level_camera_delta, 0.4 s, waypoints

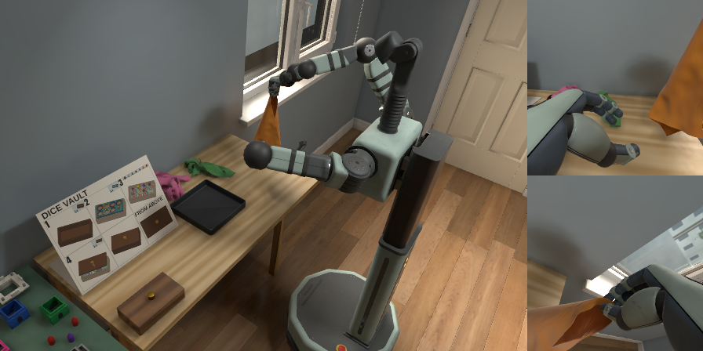R 103 839 1612, -9 98 15, -46 -18 87, 0, tips 13 36 103, 17 48 105, 3 46 105, -11 43 102. L 118 1011 1411, 5 62 79, 98 10 -14, 39, tips 12 -14 105, 20 -65 105, 5 -65 105, -9 -34 56. Base. Camera 1194, 5 62 79, 100 -8 0

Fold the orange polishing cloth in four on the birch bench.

R493496504499514499500t501511495i500490496m500496498r500500500 L509498507514478490501t500500500i500500500m500500500r500500499
